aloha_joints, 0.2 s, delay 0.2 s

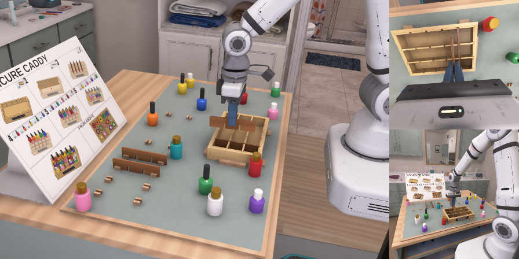R joints -14 14 124 2 44 14, 448 101 104, -5 1 -100, 1 100 1, 3. Torso joints 522. Base. Camera 336 1026 601, 20 -84 -50, -97 -25 4
[-0.245, 0.247, 2.160, 0.027, 0.776, 0.237, 0.03, 0.522, 0.000, 0.000, 0.000]

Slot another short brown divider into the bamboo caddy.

[-0.200, 0.233, 2.260, 0.019, 0.696, 0.196, 0.00, 0.522, 0.000, 0.000, 0.000]
